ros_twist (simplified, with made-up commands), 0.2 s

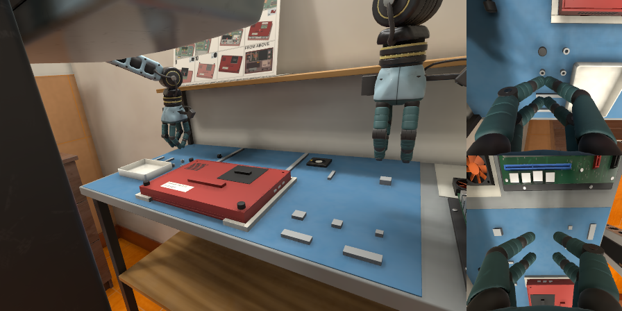R 368 -227 927, 0 0 -100, -100 0 0, 26, tips 19 -21 131, 19 21 131, -19 21 131, -19 -21 131. L 456 416 873, 0 10 -99, -100 0 0, 0, tips 19 7 131, 19 -6 131, -19 -6 132, -19 6 132. Base. Camera -114 -250 1073, 76 57 -30, 57 -81 -11

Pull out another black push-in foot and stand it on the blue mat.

right_twist: {linear: {x: 0.000, y: 0.000, z: 0.000}, angular: {x: 0.00, y: 0.00, z: 0.00}}
right_gripper: {position: 0.026}
right_thumb: {thumb_x: 0.000, thumb_y: 0.000, thumb_z: 0.000}
right_index: {index_x: 0.000, index_y: 0.000, index_z: 0.000}
right_middle: {middle_x: 0.000, middle_y: 0.000, middle_z: 0.000}
right_ring: {ring_x: 0.000, ring_y: 0.000, ring_z: 0.000}
left_twist: {linear: {x: -0.014, y: -0.030, z: -0.004}, angular: {x: -0.14, y: 0.00, z: 0.00}}
left_gripper: {position: 0.000}
left_thumb: {thumb_x: 0.000, thumb_y: 0.037, thumb_z: 0.003}
left_index: {index_x: 0.000, index_y: -0.040, index_z: 0.006}
left_middle: {middle_x: 0.000, middle_y: -0.044, middle_z: 0.004}
left_ring: {ring_x: 0.000, ring_y: 0.044, ring_z: 0.004}
cmd_vel: {linear: {x: 0.000, y: 0.000}, angular: {z: 0.00}}
